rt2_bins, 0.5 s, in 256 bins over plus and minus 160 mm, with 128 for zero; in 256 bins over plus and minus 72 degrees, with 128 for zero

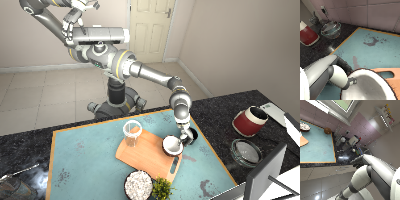R 366 16 433, 0 0 -100, 100 0 0, 81, tips 13 -10 103, 18 89 104, 3 90 105, -11 90 102, -24 88 86. L 449 698 86, 37 -13 -92, 38 -88 27, 11, tips 13 -26 104, 17 -50 105, 3 -49 105, -10 -43 100, -23 -47 92. Camera 897 622 754, -69 -22 -70, -42 90 14

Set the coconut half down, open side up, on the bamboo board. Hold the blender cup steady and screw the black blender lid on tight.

0 128 128 128 128 128 128 0 128 128 128 128 128 128 128 128 128 128 128 128 128 128 128 128 128 126 128 128 128 212 125 154 140 128 112 135 128 122 130 128 124 129 128 127 128
